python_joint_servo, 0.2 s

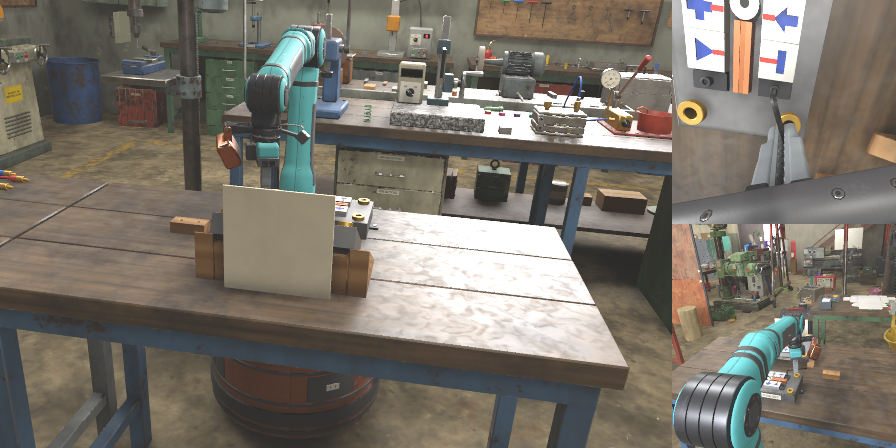R joints -14 -15 116 0 79 72, 489 107 84, 0 0 -100, 84 54 0, 4. Base. Camera 1677 691 524, -88 -30 -36, -34 94 5
arm.servo_j([-0.245, -0.258, 2.017, -0.001, 1.377, 1.249])
arm.gripper.move(0.004)
base.move(0.000, 0.000, 0.000)

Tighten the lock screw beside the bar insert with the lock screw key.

arm.servo_j([-0.243, -0.270, 2.026, -0.004, 1.384, 1.425])
arm.gripper.move(0.001)
